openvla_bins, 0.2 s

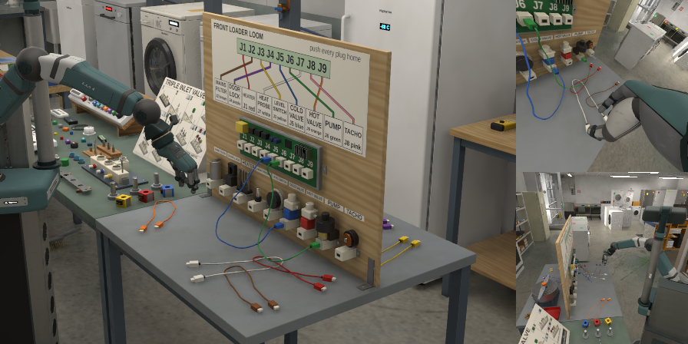R -199 39 2199, 4 80 60, 74 38 -55, 19, tips 16 23 125, 15 70 126, 6 44 74. Base. Camera 995, -1 -94 -33

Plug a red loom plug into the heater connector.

128 128 128 128 128 128 50 128 128 128 128 128 128 128 128 128 133 128 129
